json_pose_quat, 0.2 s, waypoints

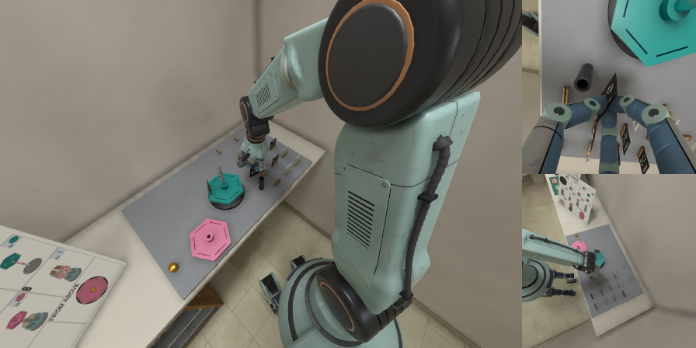R 418 3 980, 6 3 -100, 100 7 6, 0, tips 0 -10 146, 7 3 146, -5 3 147. Base. Camera 38 176 1498, 52 -27 -81, -46 -89 0
{"arm": {"position": [0.418, 0.003, 0.980], "rotation": [0.011, 0.681, 0.732, 0.029], "gripper": 0.000, "thumb": [0.000, -0.010, 0.146], "index": [0.007, 0.003, 0.146], "middle": [-0.005, 0.003, 0.147]}, "base": [0.000, 0.000, 0.000]}

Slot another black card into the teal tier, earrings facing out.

{"arm": {"position": [0.393, 0.052, 1.009], "rotation": [-0.001, 0.762, 0.647, 0.019], "thumb": [0.000, -0.004, 0.143], "index": [0.000, 0.000, 0.142], "middle": [0.004, -0.003, 0.141]}}
